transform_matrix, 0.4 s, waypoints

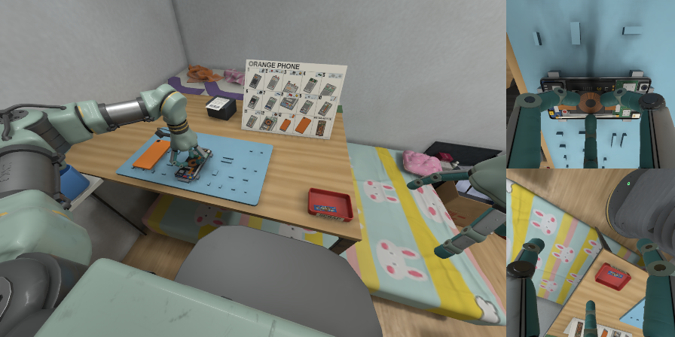R 334 -308 198, 0 0 -100, 0 100 0, 142, tips 0 -82 147, 71 41 147, -71 41 147. L 473 362 33, -1 0 -100, 87 50 -1, 33, tips 0 24 133, 22 -13 134, -22 -12 133. Base. Camera 100 20 501, 64 17 -75, 26 -97 0
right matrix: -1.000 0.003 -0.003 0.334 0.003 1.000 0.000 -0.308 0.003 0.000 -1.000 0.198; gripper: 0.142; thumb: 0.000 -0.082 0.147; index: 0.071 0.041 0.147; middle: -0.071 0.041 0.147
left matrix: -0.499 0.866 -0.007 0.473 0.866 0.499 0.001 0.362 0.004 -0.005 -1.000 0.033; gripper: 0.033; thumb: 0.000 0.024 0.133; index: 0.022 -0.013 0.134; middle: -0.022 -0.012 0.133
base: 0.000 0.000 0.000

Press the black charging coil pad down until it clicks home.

right matrix: -1.000 0.003 -0.003 0.334 0.003 1.000 0.000 -0.307 0.003 0.000 -1.000 0.198
left matrix: -0.499 0.866 -0.007 0.473 0.867 0.499 0.001 0.360 0.004 -0.005 -1.000 0.031; gripper: 0.026; thumb: 0.000 0.021 0.132; index: 0.018 -0.010 0.133; middle: -0.018 -0.010 0.133
